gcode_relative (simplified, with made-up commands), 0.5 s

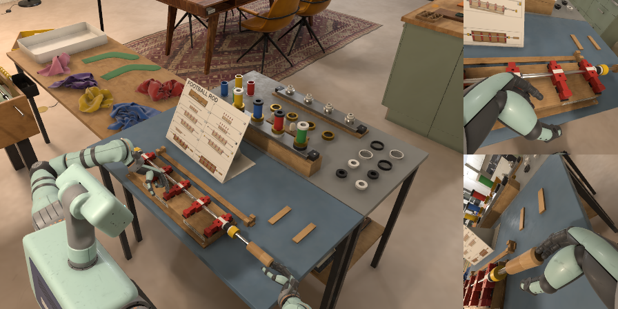R 515 -226 57, -1 100 -2, 85 0 -53, 46, tips 12 10 105, 18 68 105, 3 68 105. L 429 233 113, -25 -78 -57, -91 -1 42, 33, tips 12 -8 104, 13 -70 106, 5 -37 62. Base. Camera -51 -651 1089, 53 56 -64, 73 -68 0

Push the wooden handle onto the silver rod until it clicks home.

T1 G91 G1 X-0.1 Y15.5 Z0.0 A0.0 B0.0 C0.0 S46.5
T2 G91 G1 X-0.1 Y-2.0 Z0.5 A0.0 B0.0 C0.0 S32.3
M100 (base) 0.1 0.0 0.0
